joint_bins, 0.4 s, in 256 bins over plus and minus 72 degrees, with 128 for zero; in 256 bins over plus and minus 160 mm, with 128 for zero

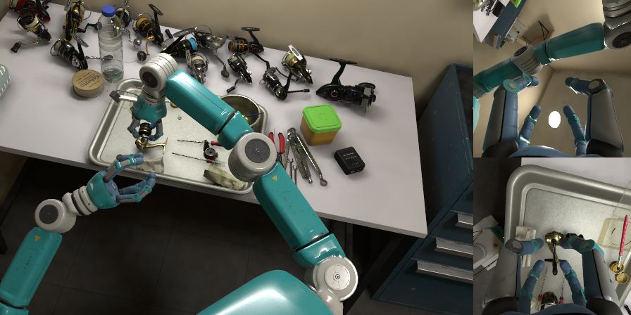R joints 124 31 -80 27 104 -96 103, 694 -155 82, 13 11 -99, 20 -98 -8, 40, tips 0 -27 123, 26 0 123, 0 27 123, -27 0 123. L joints 78 34 -35 93 -23 37 15, 501 -45 198, -18 -91 38, 98 -18 4, 57, tips 0 35 123, 36 0 123, 0 -35 123, -35 0 123. Torso joints 124. Camera -105 295 1097, 45 -46 -77, -58 -80 13

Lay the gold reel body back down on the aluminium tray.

131 156 134 176 125 133 150 81 128 128 128 128 128 128 128 128 128 128 128 128 128 128 128 128 128 128 128 116 128 128 128 128 128 128 128 128 128 128 128 128 128
